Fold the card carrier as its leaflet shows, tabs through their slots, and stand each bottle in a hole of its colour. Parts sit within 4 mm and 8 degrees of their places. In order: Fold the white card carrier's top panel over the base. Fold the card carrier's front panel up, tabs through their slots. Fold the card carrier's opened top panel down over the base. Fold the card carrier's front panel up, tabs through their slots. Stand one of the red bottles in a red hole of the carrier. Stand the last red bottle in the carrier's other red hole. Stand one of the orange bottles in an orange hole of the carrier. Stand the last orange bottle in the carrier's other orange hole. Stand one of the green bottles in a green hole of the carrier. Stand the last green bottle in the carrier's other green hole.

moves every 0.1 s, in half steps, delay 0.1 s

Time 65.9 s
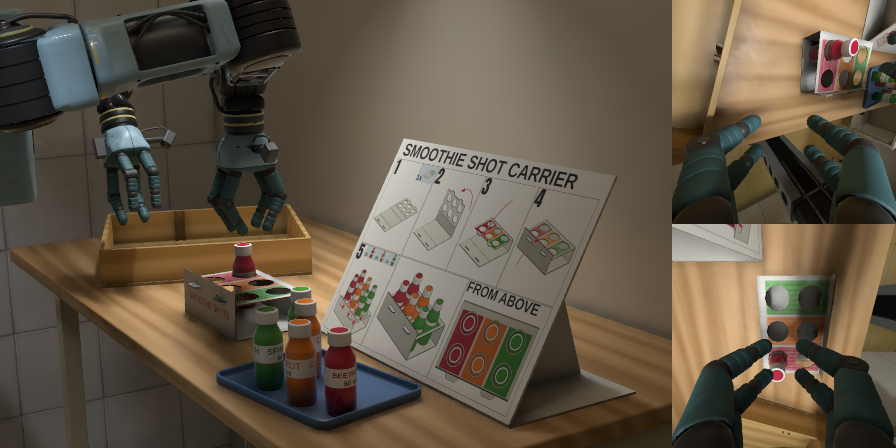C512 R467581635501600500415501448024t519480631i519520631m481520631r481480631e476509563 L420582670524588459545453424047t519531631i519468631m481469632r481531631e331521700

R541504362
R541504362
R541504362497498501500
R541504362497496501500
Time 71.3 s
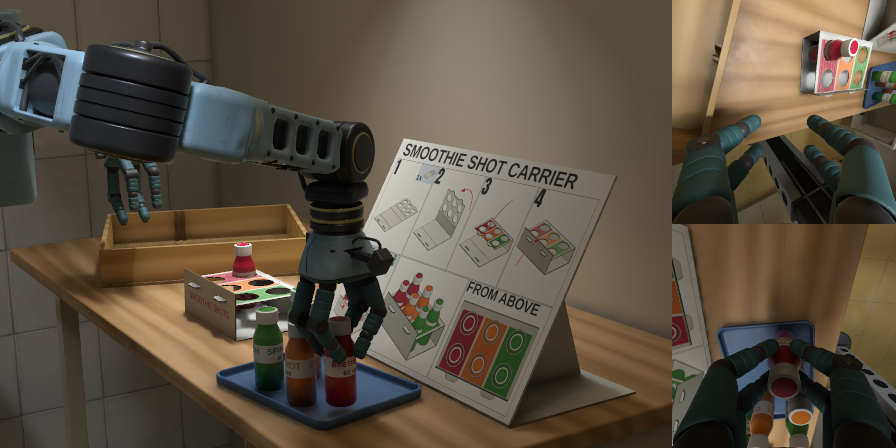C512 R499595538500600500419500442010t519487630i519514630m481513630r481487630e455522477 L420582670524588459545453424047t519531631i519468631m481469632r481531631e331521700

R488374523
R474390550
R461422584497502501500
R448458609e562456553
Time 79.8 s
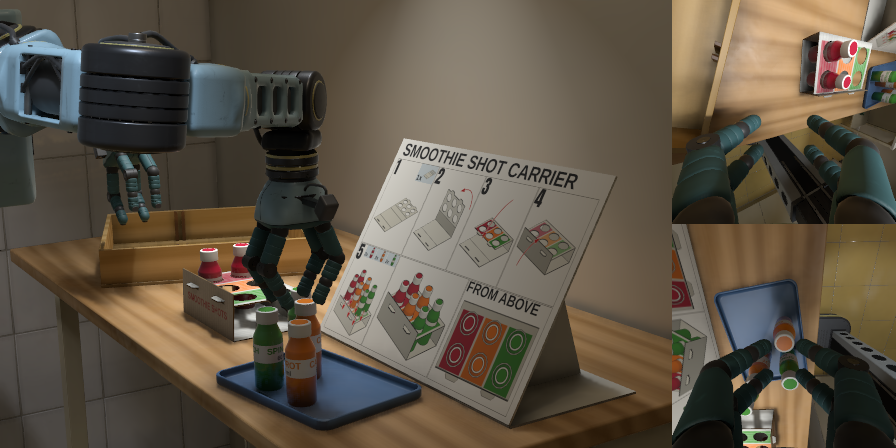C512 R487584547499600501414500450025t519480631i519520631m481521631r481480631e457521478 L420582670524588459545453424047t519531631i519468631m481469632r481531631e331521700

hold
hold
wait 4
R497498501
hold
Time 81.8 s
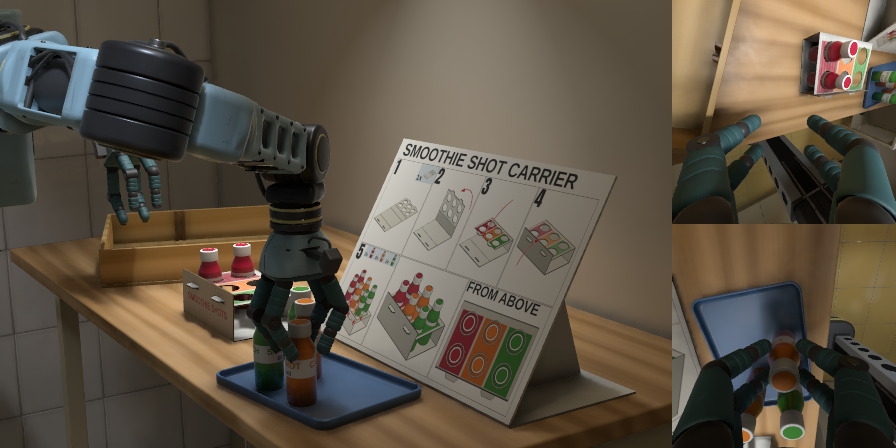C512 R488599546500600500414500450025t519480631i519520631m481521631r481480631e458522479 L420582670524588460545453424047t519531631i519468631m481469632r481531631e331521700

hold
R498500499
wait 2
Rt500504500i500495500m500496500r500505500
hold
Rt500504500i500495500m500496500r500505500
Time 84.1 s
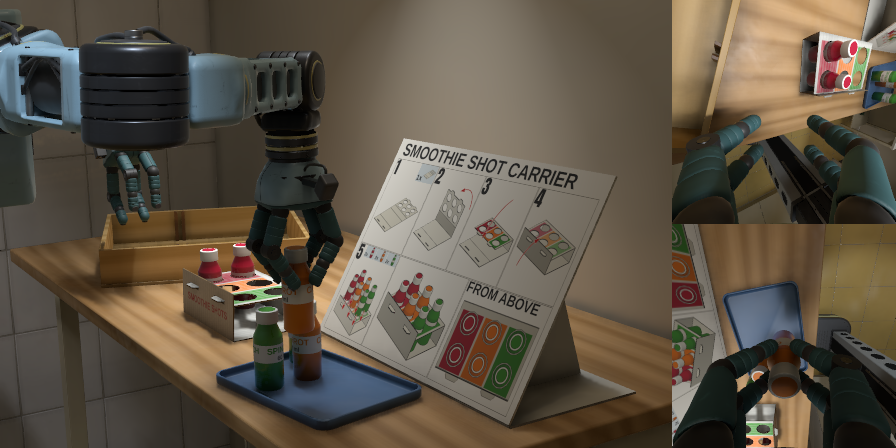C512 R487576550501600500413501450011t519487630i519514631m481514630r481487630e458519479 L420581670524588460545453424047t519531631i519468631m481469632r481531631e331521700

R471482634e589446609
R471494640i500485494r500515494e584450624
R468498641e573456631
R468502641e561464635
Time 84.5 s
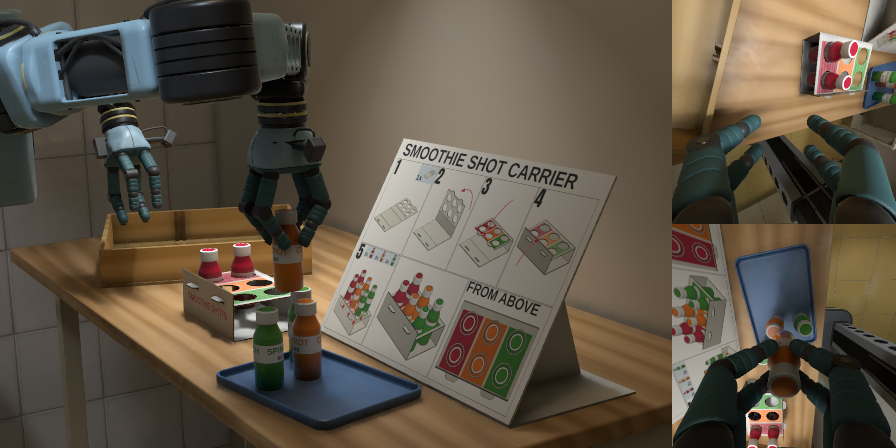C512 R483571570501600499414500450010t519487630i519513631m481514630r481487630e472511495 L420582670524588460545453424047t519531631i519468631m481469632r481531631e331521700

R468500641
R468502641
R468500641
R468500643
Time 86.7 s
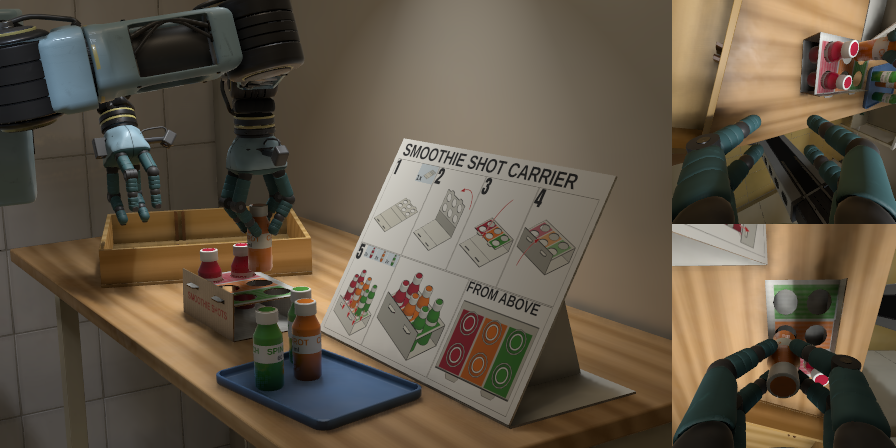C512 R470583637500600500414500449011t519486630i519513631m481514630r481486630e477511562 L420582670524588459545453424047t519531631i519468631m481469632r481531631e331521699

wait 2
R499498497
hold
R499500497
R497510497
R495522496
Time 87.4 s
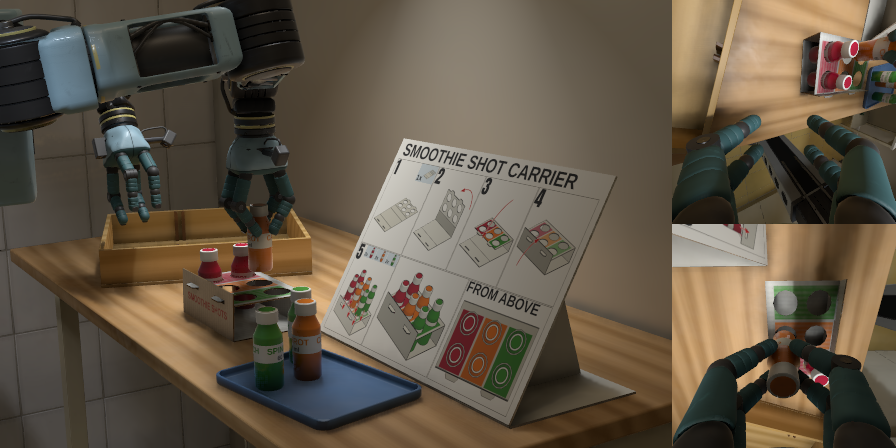C512 R470583637500600500414500449011t519486630i519513631m481514630r481486630e477511562 L420582670524588459545453424047t519531631i519468631m481469632r481531631e331521699

R495530496
R495536496
R497544497t499507497i501489495m501490496r501512495
R497550497t499508497i501487495m501489495r501514494
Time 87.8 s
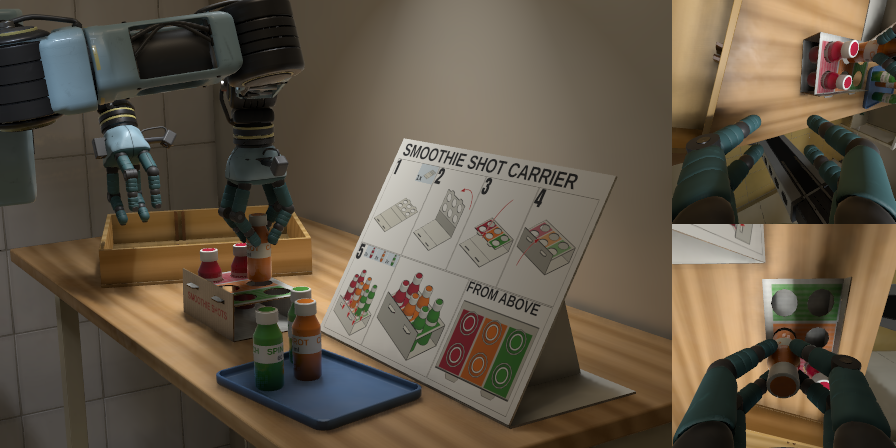C512 R469587637500600500414500449011t519486630i519513631m481514630r481486630e477513563 L420582670524588459545453424047t519531631i519468631m481469632r481531631e331521699

R497552497500500500500i501486494m501487495r501515494
R498552495
R498544495i501486494
R499534497
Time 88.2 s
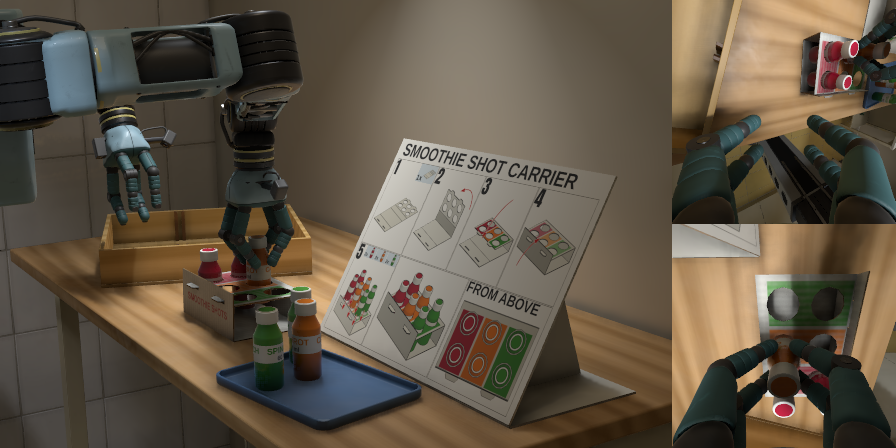C512 R469597637500600500414500449010t519487630i519513631m481514630r481487630e477519564 L420582670524588459545453424047t519531631i519468631m481469632r481531631e331521699

R499520497
hold
hold
hold
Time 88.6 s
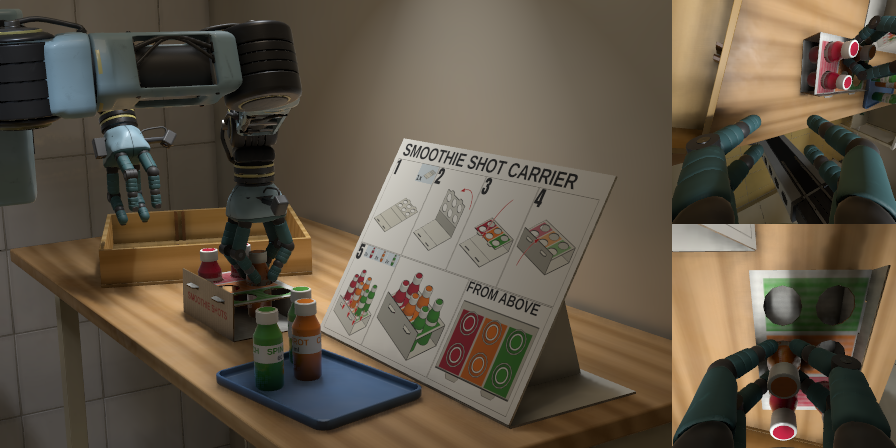C512 R469600637500600500414500449010t519487630i519513631m481514630r481487630e477520565 L420582670524588459545453424047t519531631i519468631m481469632r481531631e331521699

hold
Rt500504498i500493497m500493497r500508497
Rt500499500i500501500m500501500r500499500
Rt500498500i500502500m500502500r500498500
Rt500496500i500504500m500504500r500496500
Rt500496500
Rm500503500r500497500
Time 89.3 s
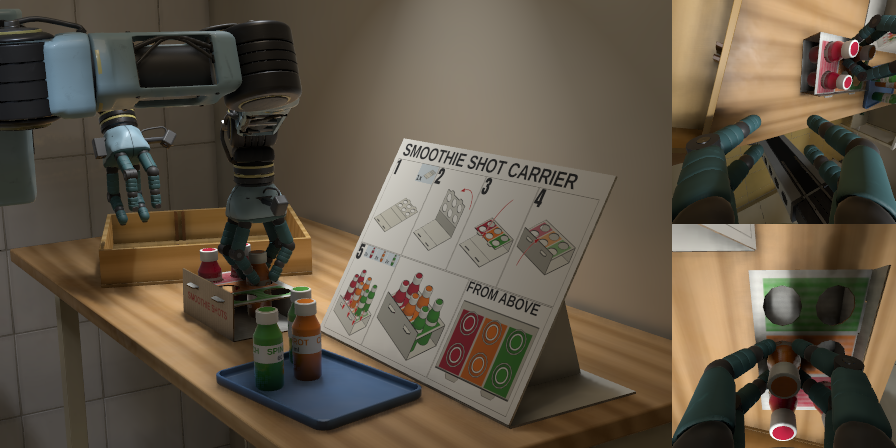C512 R469600637500600500414500449017t519483630i519516631m481517630r481484631e477520565 L420582670524588459545453424047t519531631i519468631m481469632r481531631e331521699

Ri500502500r500498500
Ri500501500m500501500
R499486497i500501500r500499500
R499466497t500499500i500502500r500498500
R499436496m500501500
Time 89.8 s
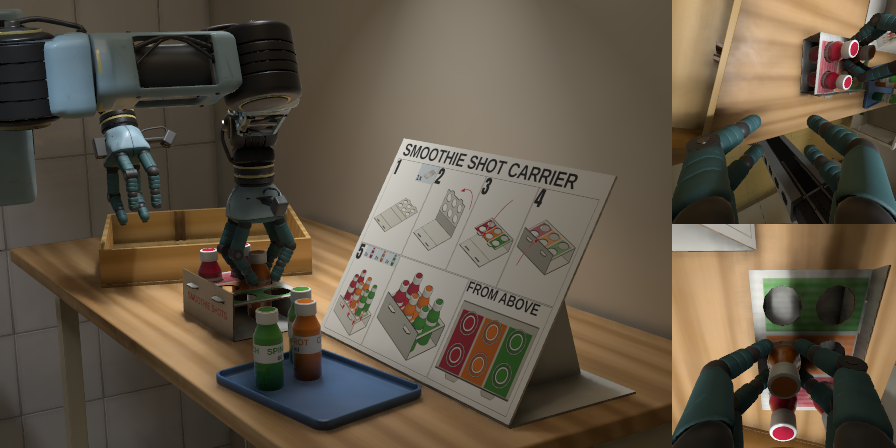C512 R469600637500600500414500449021t519481630i519519631m481519630r481482631e477520565 L420582670524588459545453424047t519531631i519468631m481469632r481531631e331521699

R500406494500502500500t500499501m500501501
R505400474500510500500t500499501m500501501
R516420442500524500500
R524452411500536500500m500501500
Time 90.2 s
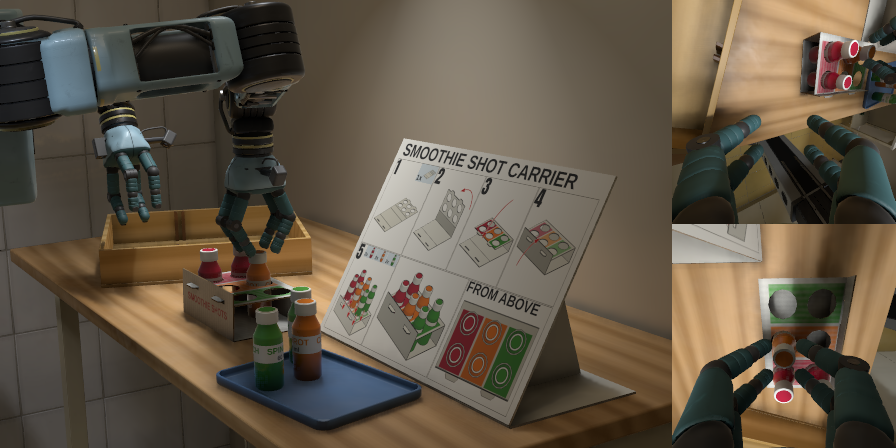C512 R469587636500600500413500450024t519480631i519520631m481520631r481480631e478514562 L420582670524588459545453424047t519531631i519468631m481469632r481531631e331521699

R529478390500546500500e526470401
R532494382499550502500
R531502379497550501500
R530506381497550501500
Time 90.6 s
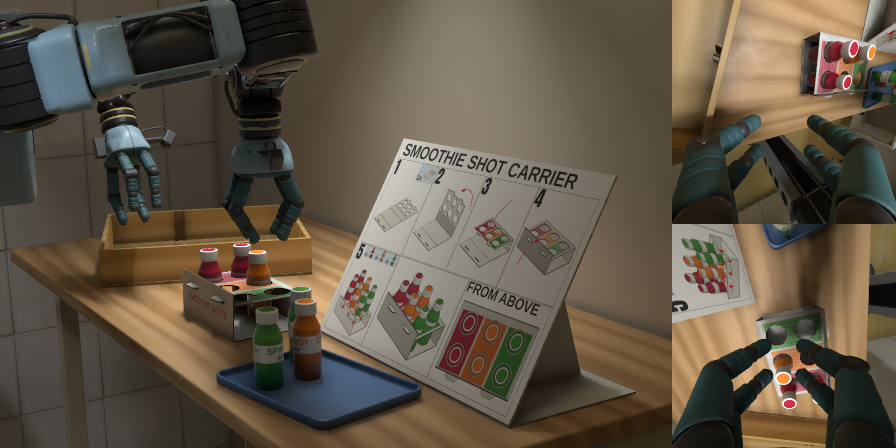C512 R474581618501600501403501475025t519480631i519520631m481521631r481480631e483508542 L420582670524588459545453424047t519531631i519468631m481469632r481531631e331521699

R530506381497550501500
R532506382500550500500
R530506381500550500500
R531506379500550500500
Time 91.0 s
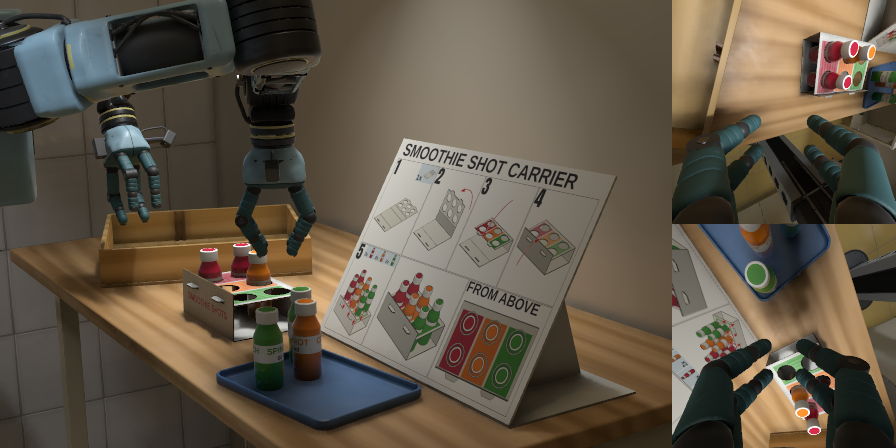C512 R480582600501600501400501503025t519480631i519520631m481521631r481480631e482508522 L420582670524588459545453424047t519531631i519468631m481469632r481531631e331521699

R531506379497552501500
R532506382497550501500e465514393
R531506386497550501500e459514399
R526506399498544499500
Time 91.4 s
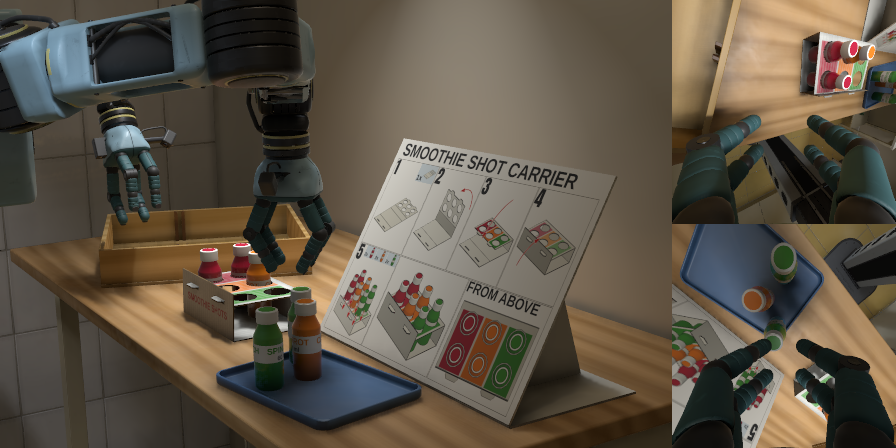C512 R485583583500600501404500528025t519480631i519520631m481521631r481480631e479510508 L420582670524588459545453424047t519531631i519468631m481469632r481531631e331521699

R519506420500536500500
R512504445500524500500
R507502468
hold
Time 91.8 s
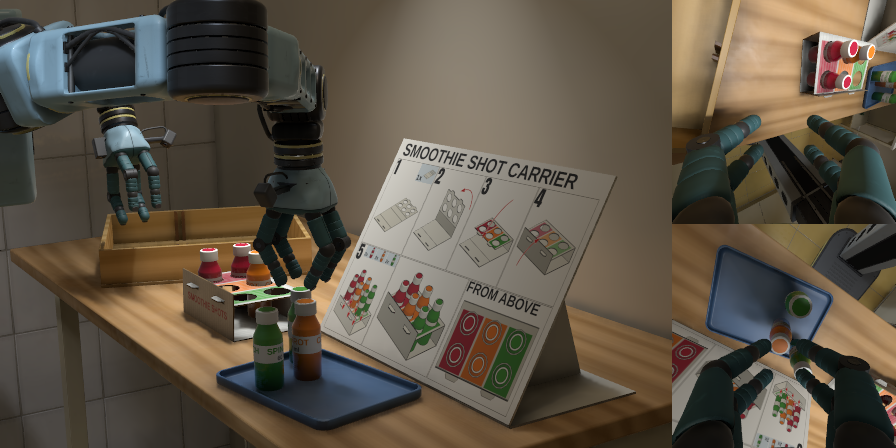C512 R488584569501600501412500548025t519480631i519520631m481521631r481480631e472512495 L420582670524588459545453424047t519531631i519468631m481469632r481531631e331521699

hold
hold
hold
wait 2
R498500499
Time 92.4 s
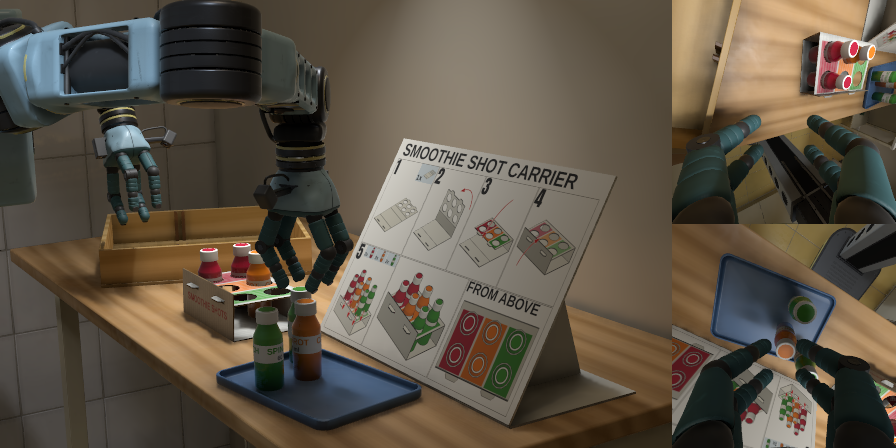C512 R489584567500600500413500549025t519480631i519520631m481521631r481480631e471513494 L420582670524588459545453424047t519531631i519468631m481469632r481531631e331521700

R497500501
hold
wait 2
R496510499500496500500
R496522501498492499500
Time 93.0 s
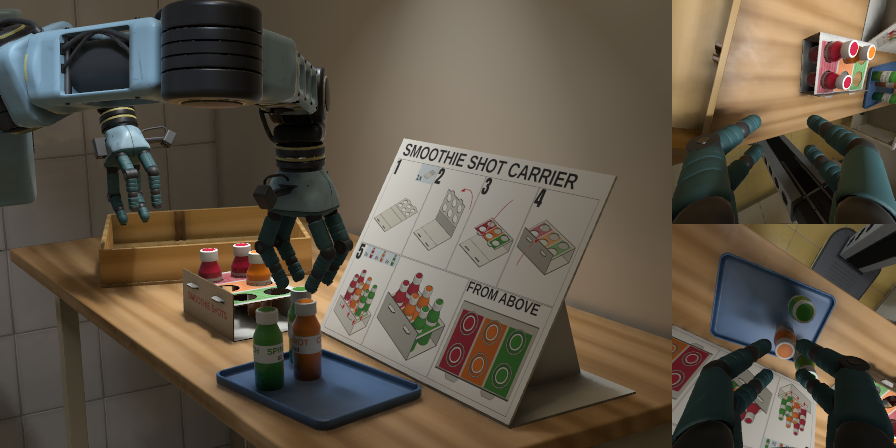C512 R489584567500600500413500549025t519480631i519520631m481521631r481480631e472513494 L420582670524588459545453424047t519531631i519468631m481469632r481531631e331521700

R495540502497490501500
R497554503500490500500
R497560501500492500500
R498558499
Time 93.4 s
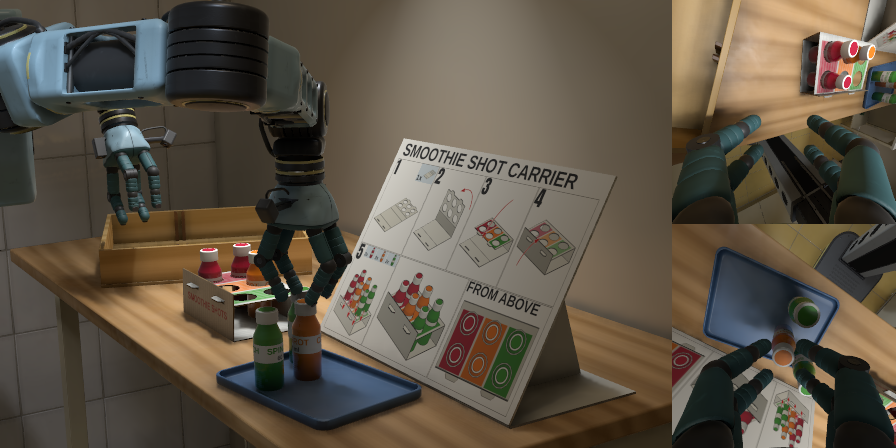C512 R488590568500600499411500545025t519480631i519520631m481521631r481480631e473514496 L420582670524588459545453424047t519531631i519468631m481469632r481531631e331521700

R497548497
R499536497
R498520499
R498510499
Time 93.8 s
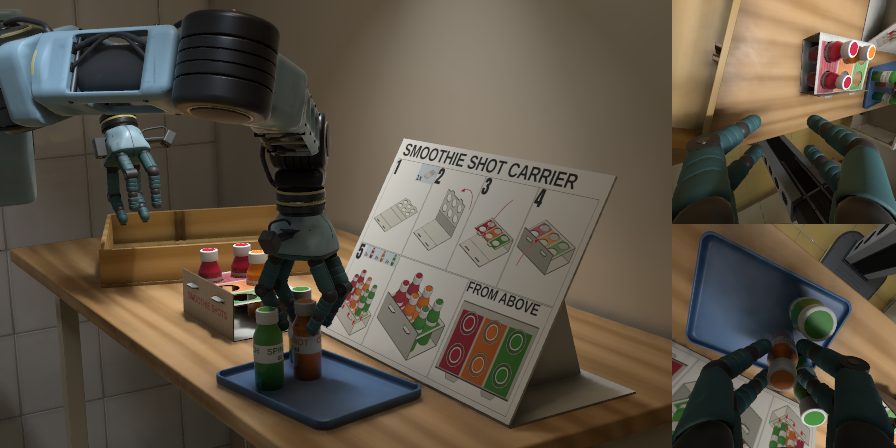C512 R488598568500600499410500543025t519480631i519520631m481521631r481480631e474516498 L420582670524588459545453424047t519531631i519468631m481469632r481531631e331521699

hold
hold
hold
Rt500505500i500496500m500495500r500504500
hold
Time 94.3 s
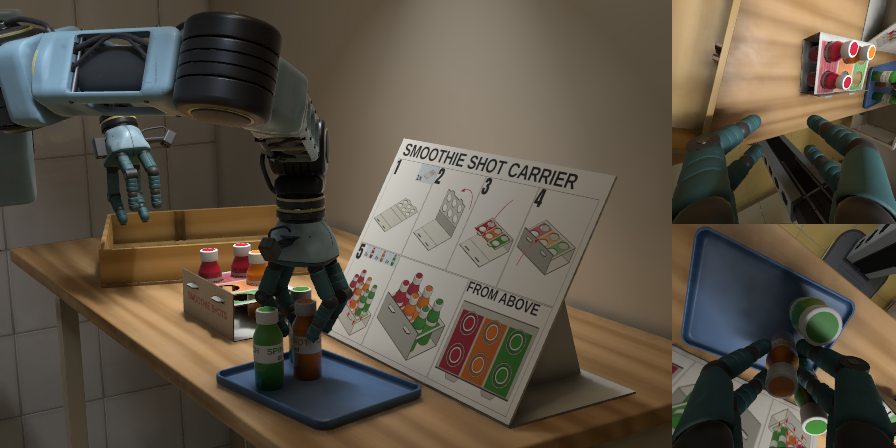C512 R488600568500600499410500543024t519480631i519520631m481521631r481480631e475517498 L420582670524588459545453424047t519531631i519468631m481469632r481531631e331521699

Rt500505500i500496500
Rt500505500i500496500m500495500r500504500
Rt500501500i500496500m500500501r500504500
Rt500501500i500499500m500499500r500499500
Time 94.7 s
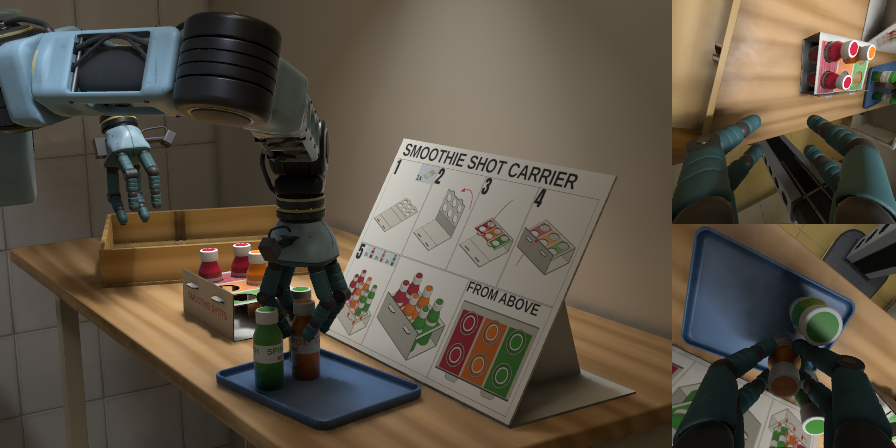C512 R488600568500600499410500543015t519485632i519516631m481516631r481484631e475517498 L420582670524588459545453424047t519531631i519468631m481469632r481531631e331521699

Rt500505498i500494498m500493497r500505498
Rt500509496i500488495m500486494r500511495
R499496497t500512495i500484493m500483493r500516494
R499478497t499510496r500515494
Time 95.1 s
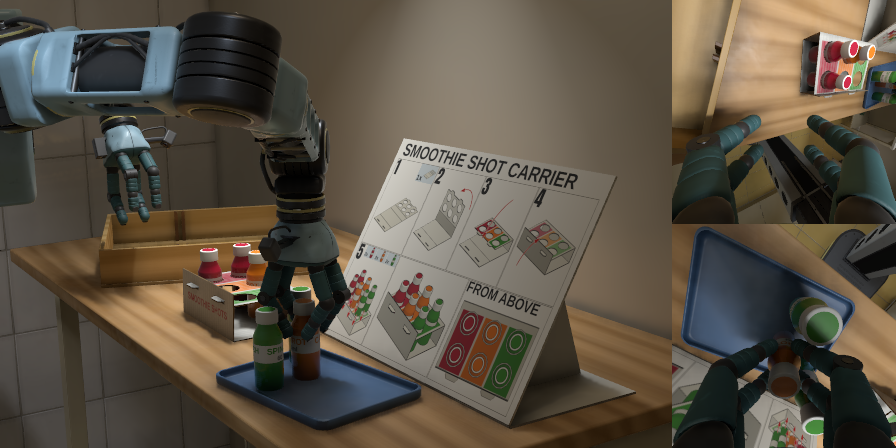C512 R488600568500600499410500543010t519488630i519514630m481514630r481485630e474517498 L420582670524588459545453424047t519531631i519468631m481469632r481531631e331521699

R498454499e494482492
R498420499e489474483
R497392501e487466487
R491376514500494500500
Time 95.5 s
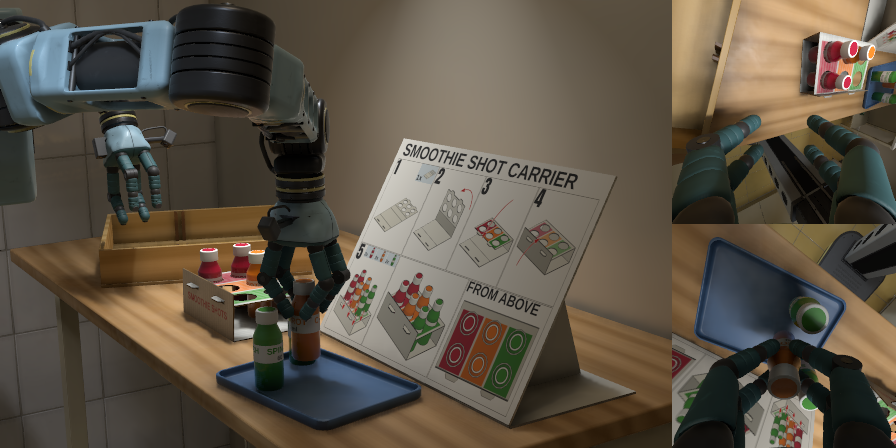C512 R488591568500600500410501544008t519488630i519513630m481514630r481486630e473515497 L420582670524588459545453424047t519531631i519468631m481469632r481531631e331521700

R483376530500486500500
R469406559499474502500
R456442584499462502500
R449472601499454502500
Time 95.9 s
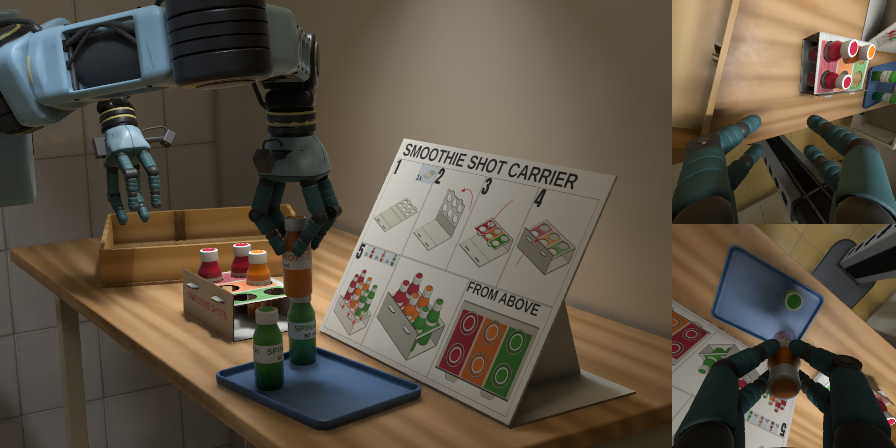C512 R485573574500600500406501535008t519488630i519513630m481514630r481486630e473509497 L420581670524588460545453424047t519531631i519468631m481469632r481531631e331521700

R444490608500450500500
R443498610502450501500
R441500609502450501500e526480617
R441500609502450501500e519486618
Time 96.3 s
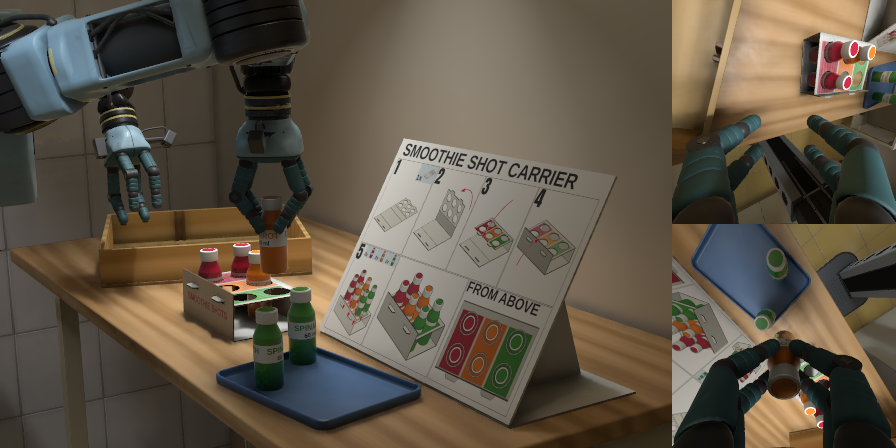C512 R477571592500600499400500508008t519488630i519513630m481514630r481486630e480504514 L420582670524588459545453424047t519531631i519468631m481469632r481531631e331521700

R442500609502450501500e510488620
R442502609502450501500e503498620
R443502610502450501500e495502619
R443502610504450501500e488504616
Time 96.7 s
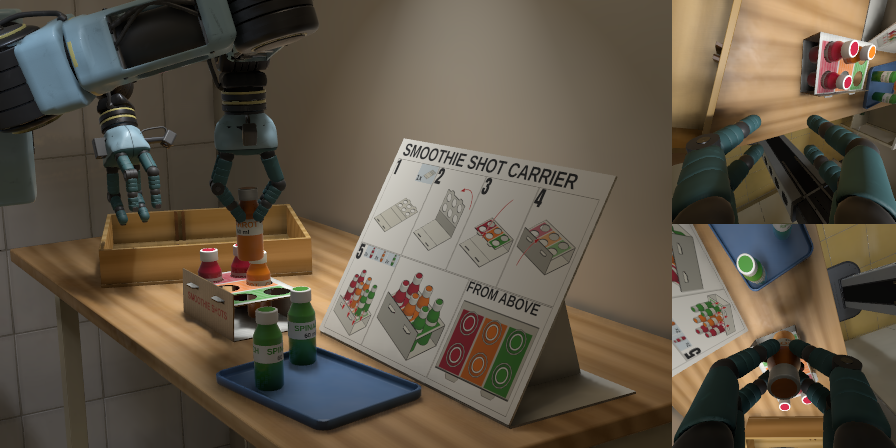C512 R468571610500600499402500480008t519488630i519513630m481514630r481486630e482502534 L420582670524588460545453424047t519531631i519468631m481469632r481531631e331521699

R445504604504452501500
R453524588504460501500
R462546567502468501500
R478560541502480501500
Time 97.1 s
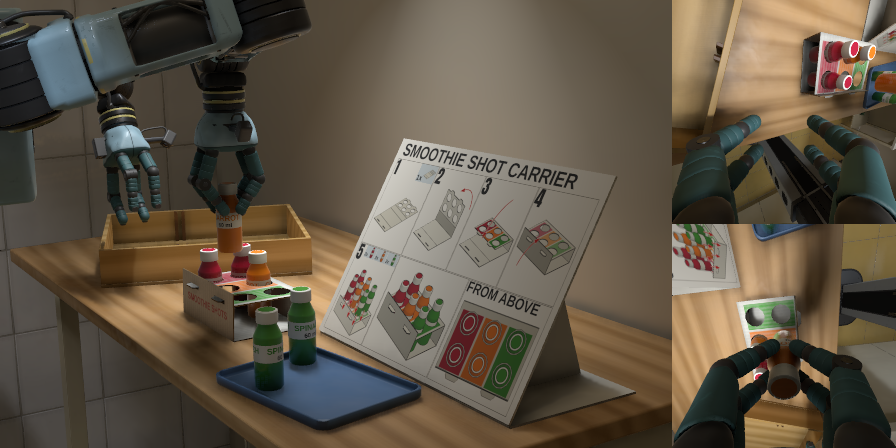C512 R459573626500600499410499456008t519488630i519513630m481514630r481486630e479503552 L419582670524588459545453424047t519531631i519468631m481469632r481531631e331521699

R490558518
R497542503
hold
hold
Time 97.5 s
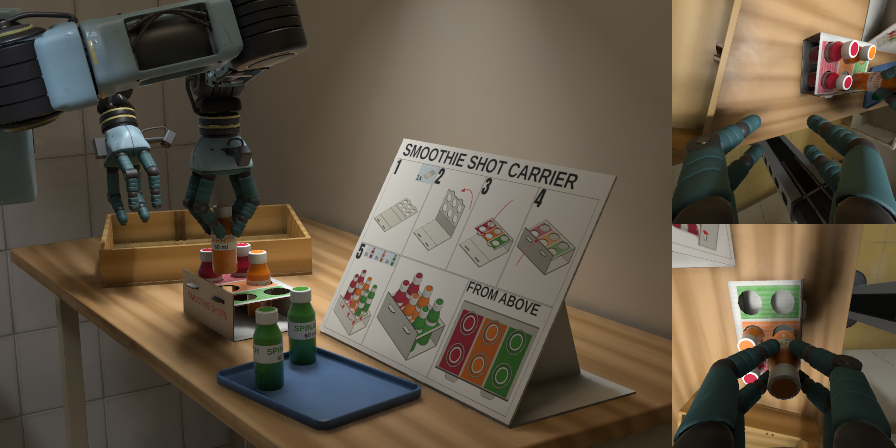C512 R458582630499600499413499450008t519488630i519513630m481514630r481486630e478508559 L420582670524588459545453424047t519531631i519468631m481469632r481531631e331521700

hold
hold
R499512497
R499524496
R499532496
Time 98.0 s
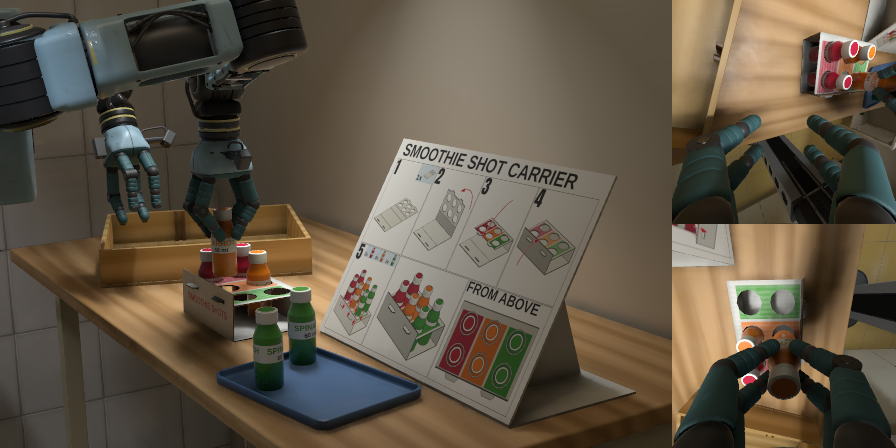C512 R457583630499600500413499450008t519488630i519513630m481514630r481486630e478508559 L419582670524588459545453424047t519531631i519468631m481469632r481531631e331521699

R499536496
R499542496503500499500
R499550497
R497554497
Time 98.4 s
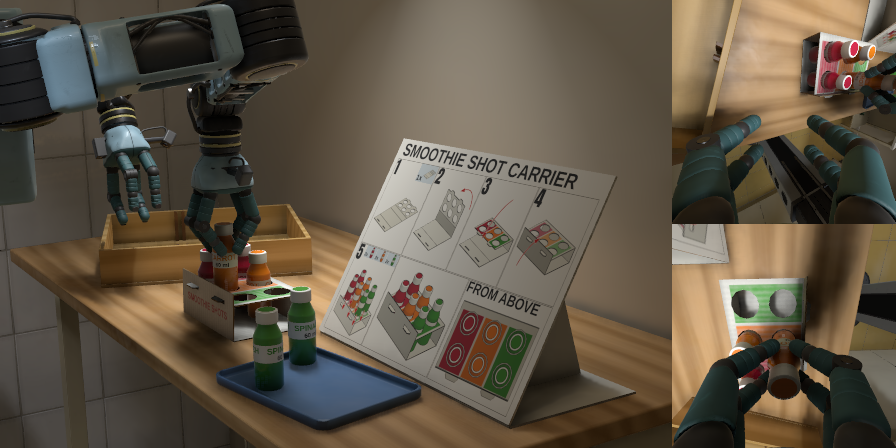C512 R458589630500600500413500450008t519488630i519513630m481514630r481486630e479511560 L420582670524588459545453424047t519531631i519468631m481469632r481531631e331521699

R497554497
R498546495500500500500
R499534496
hold
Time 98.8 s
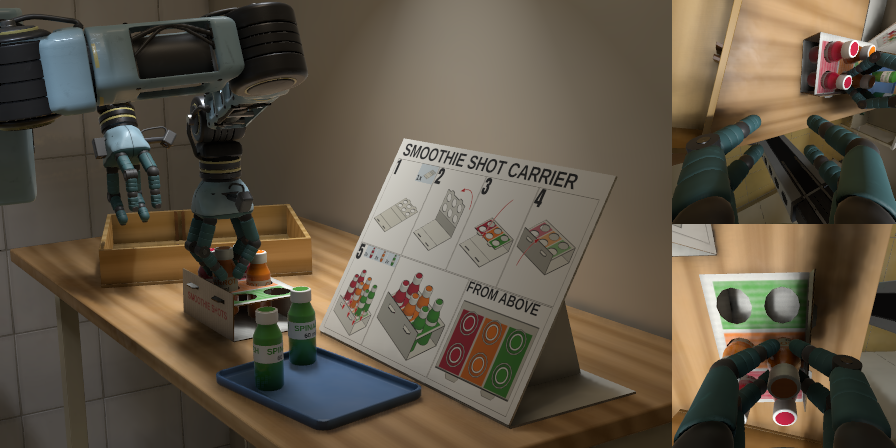C512 R457599630500600500413500450008t519488630i519513630m481514630r481486630e478516561 L420582670524588459545453424047t519531631i519468631m481469632r481531631e331521699

hold
hold
R499500497
hold
hold
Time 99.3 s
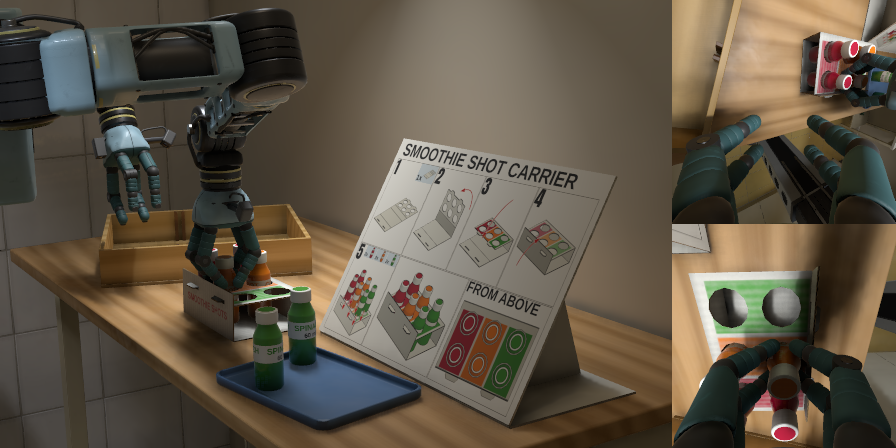C512 R457600630500600500413500450008t519488630i519513630m481514630r481486630e478517561 L420582670524588459545453424047t519531631i519468631m481469632r481531631e331521699

Rt499507497i500489495m500487494r500512495
Rt499501499i500496498m500495497r500505498
Rt499494501i500505501m500503500r500497501
Rt500491501i500508501m500506501r500494501
Rt500492501i500508501m500506501r500494501
Rt500494500i500507501m500506501r500494500
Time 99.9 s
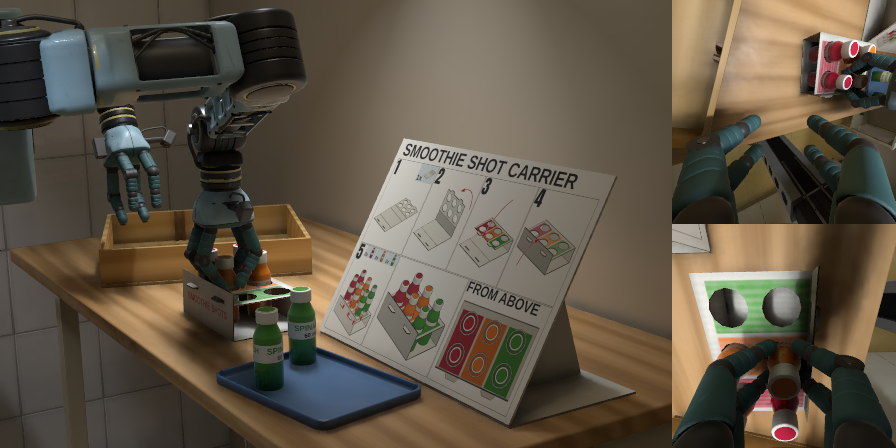C512 R457600630500600500413500450016t519483631i519516630m481516630r481483631e478517562 L420582670524588459545453424047t519531631i519468631m481469632r481531631e331521699

Rt500499500i500506501m500506501r500498500
hold
R499490497i500501500m500501500r500501500
R499472497t500503499i500493498m500493498r500506498
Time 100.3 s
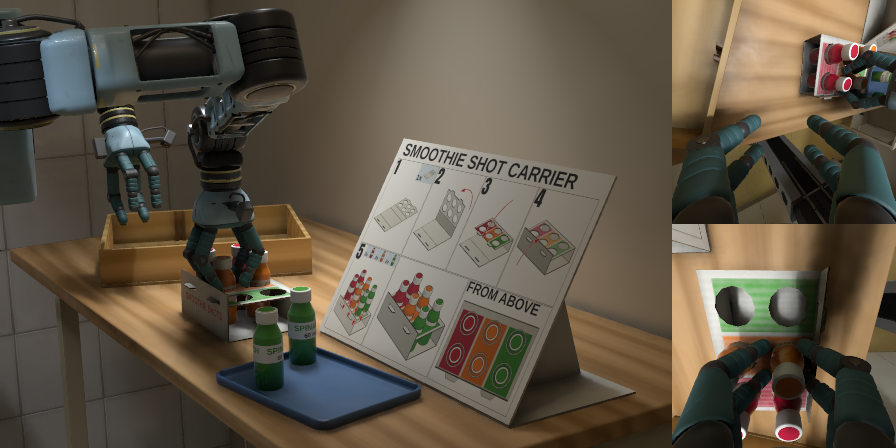C512 R457600630500600500413500450027t519479631i519522631m481521631r481479631e478517562 L420582670524588459545453424047t519531631i519468631m481469632r481531631e331521699

R499444497t500507498i500488497m500488497r500511497
R501414496i500488497m500488497r500511497
R509404480t500497501i500504501m500504501r500496501
R528416450
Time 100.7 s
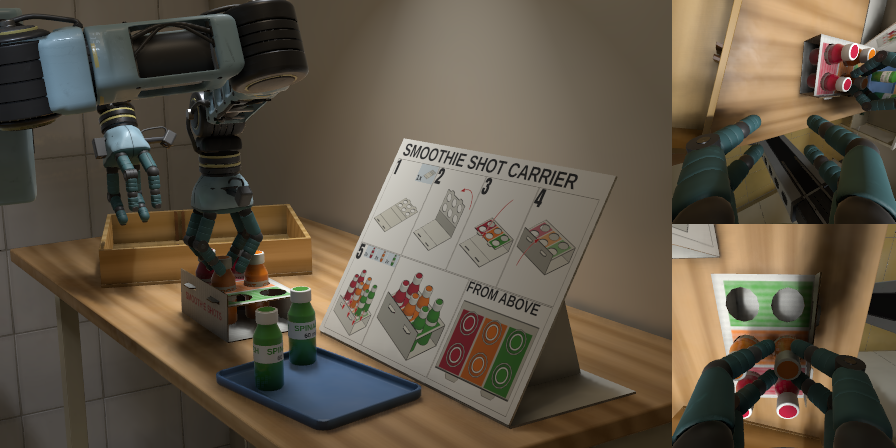C512 R458591630500600501413500450011t519485629i519512628m481511629r481488628e479511559 L420582670524588459545453424047t519531631i519468631m481469632r481531631e331521699

R546444421
R560472400i500504501r500496501
R566492387m500502501e517488388
R567502384
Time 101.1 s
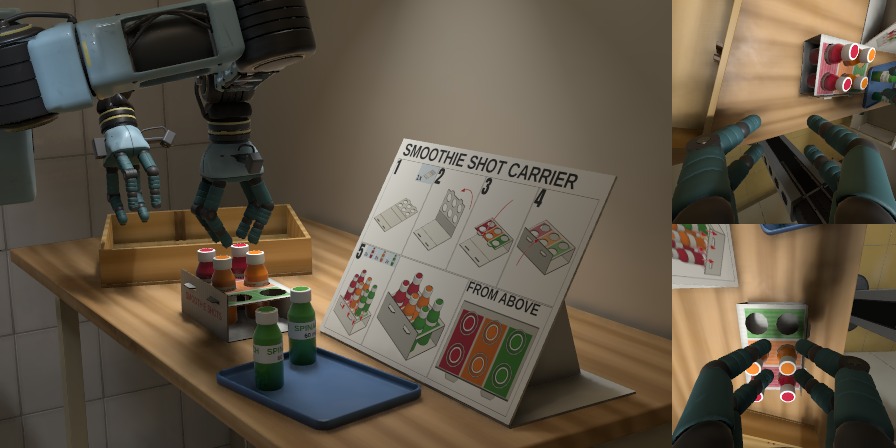C512 R464582620500600501413501450024t519479631i519520631m481519631r481480630e482508547 L419582670524588459545453424047t519531631i519468631m481469632r481531631e331521699

R566508381
R566508381
R567508384
R564508387
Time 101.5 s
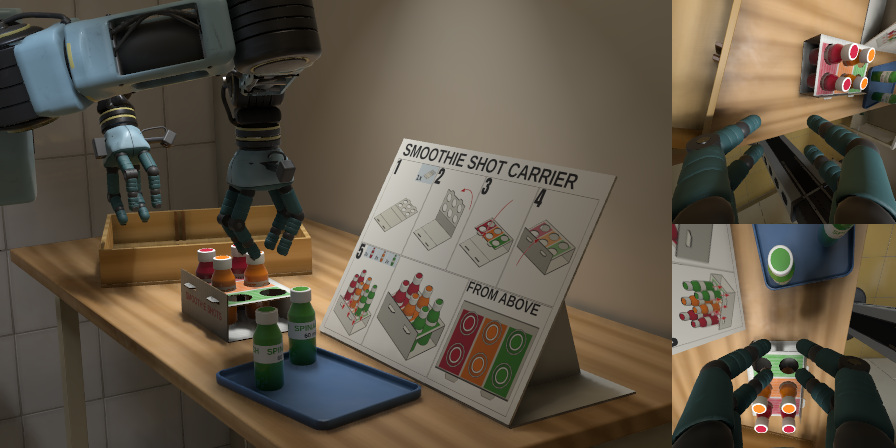C512 R475583602500600501413501450025t519479631i519520631m481520631r481480631e483507527 L420582670524588459545453424047t519531631i519468631m481469632r481531631e331521699

R558506399
R544506420
R530504445
hold
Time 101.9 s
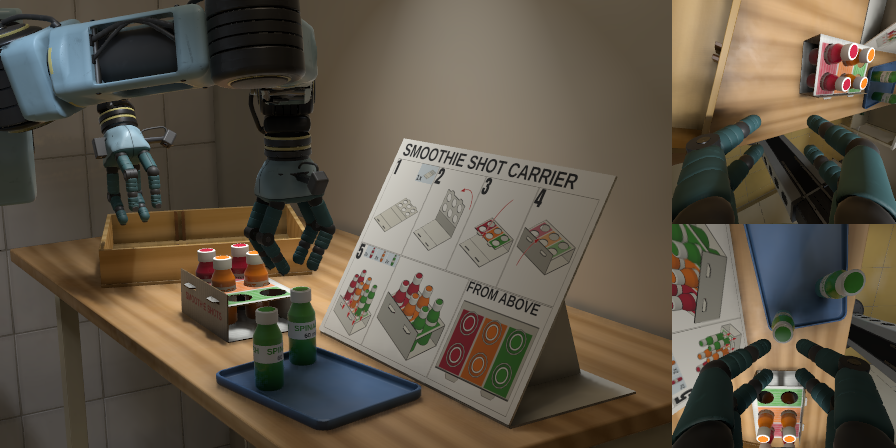C512 R485584585500600501413500450025t519479631i519520631m481520631r481480631e480510510 L420582670524588459545453424047t519531631i519468631m481469632r481531631e331521699

hold
R501500496
hold
R499500497
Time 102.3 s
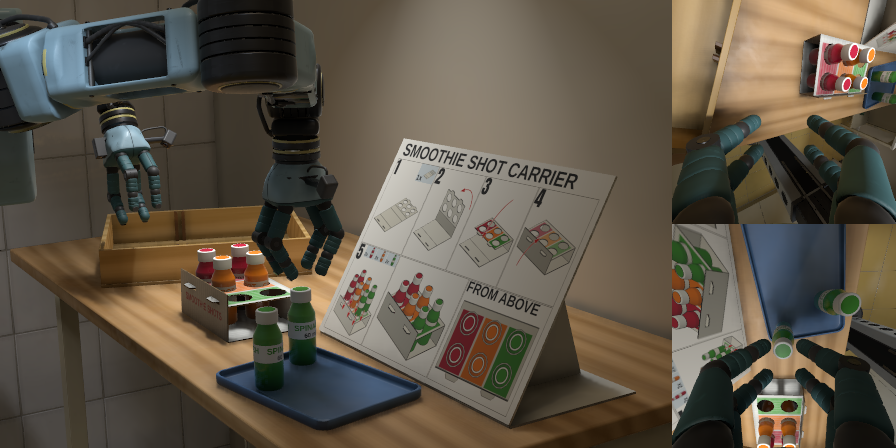C512 R487584582500600500413500450025t519479631i519520631m481520631r481480631e479511507 L420582670524588459545453424047t519531631i519468631m481469632r481531631e331521700

R499502497
R499512497
R498526499
R498542499e506504515
R498556499498498499500e509512518
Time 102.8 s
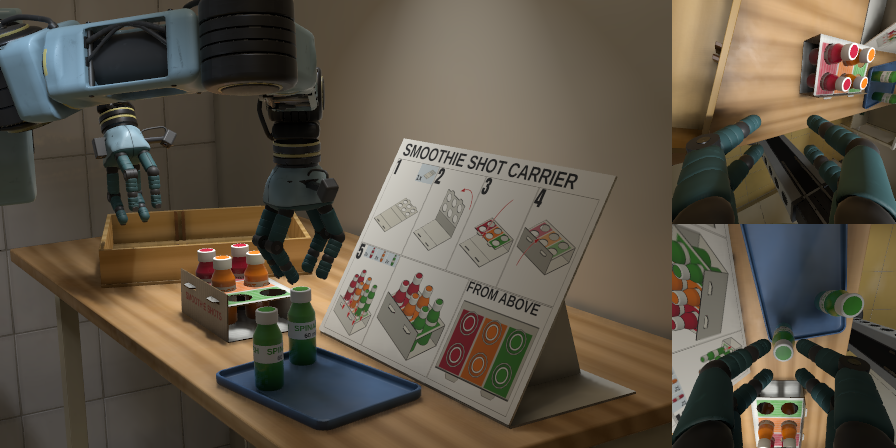C512 R487587582500600500413500450025t519479631i519520631m481520631r481480631e479512508 L420582670524588459545453424047t519531631i519468631m481469632r481531631e331521699

R500558500e509514518
R498554499
R499544497
R499534497
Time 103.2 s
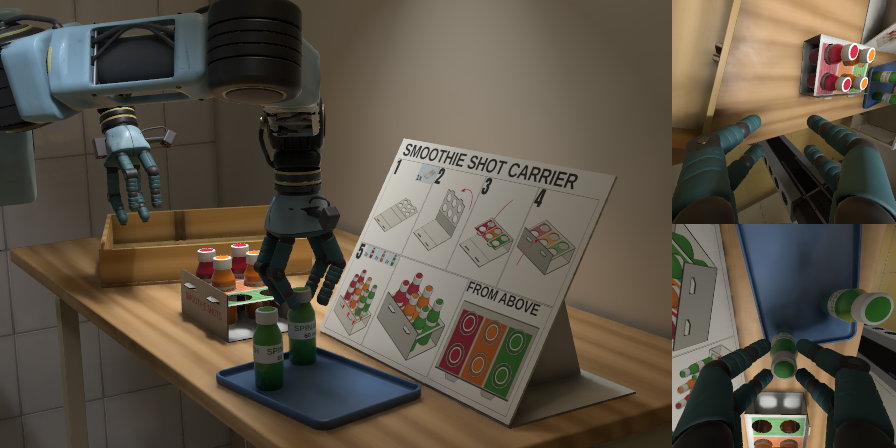C512 R487595582500600499414500449025t519479631i519520631m481520631r481480631e480513510 L420582670524588459545453424047t519531631i519468631m481469632r481531631e331521699

R499522497
hold
hold
hold
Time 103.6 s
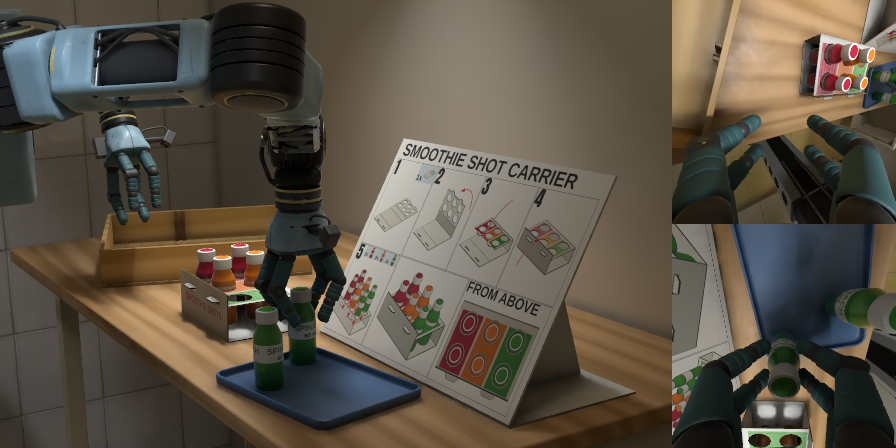C512 R487600582500600499414500449025t519479631i519520631m481520631r481480631e481515511 L420582670524588459545453424047t519531631i519468631m481469632r481531631e331521699

hold
Rt500505500i500496500m500494500r500504500
hold
Rt500505500i500496500m500494500
Rt500505500i500496500m500494499r500504500
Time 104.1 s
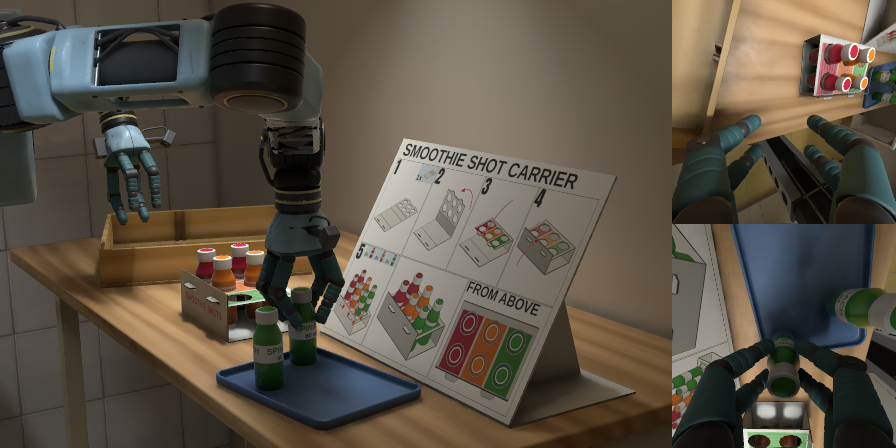C512 R487600582500600499414500449018t519483631i519518631m481517632r481482631e481515511 L420582670524588459545453424047t519531631i519468631m481469632r481531631e331521699

Rt499500500i500496500m500499499r500499500
Rt500499500i500496500r500499500
Rt500504499i500497499m500494498r500505499
Rt500509497i500492497m500488496r500512496
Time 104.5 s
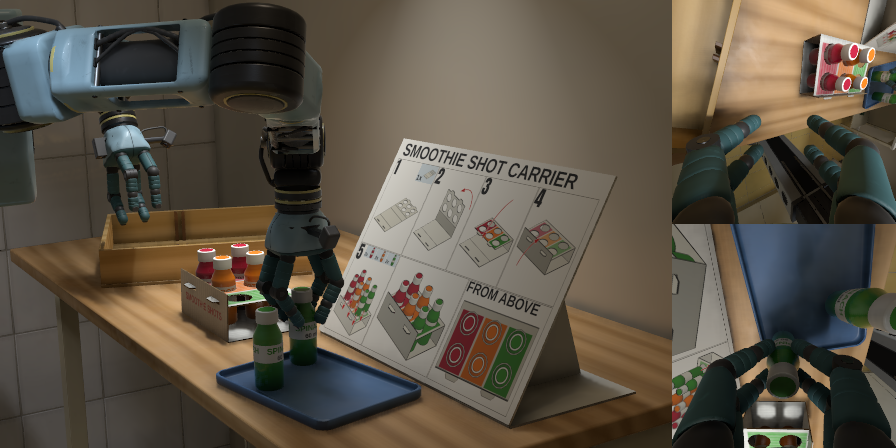C512 R487600582500600499414500449015t519483631i519515631m481516631r481482631e481515511 L420582670524588459545453424047t519531631i519468631m481469632r481531631e331521699

Rt500510496i500491496m500487495r500513495
Rt500508497i500491496r500511496
R498488499i500490496m500488495
R498472499
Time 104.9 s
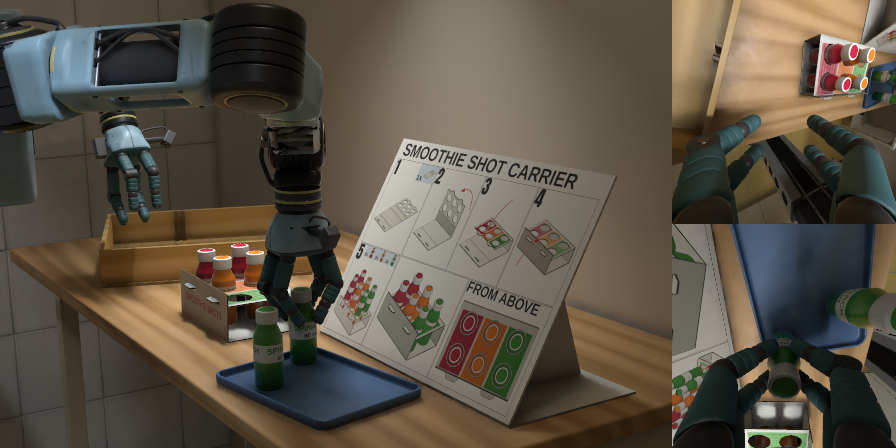C512 R487600582500600499414500449011t519487630i519514630m481514631r481485630e481515511 L420582670524588459545453424047t519531631i519468631m481469632r481531631e331521699

R497446501m500487496
R497420508i500490496r500510497
R493408527t499508497i500489495m500487495r500512496
R484414558t499509497i500487495m500485494r500513495
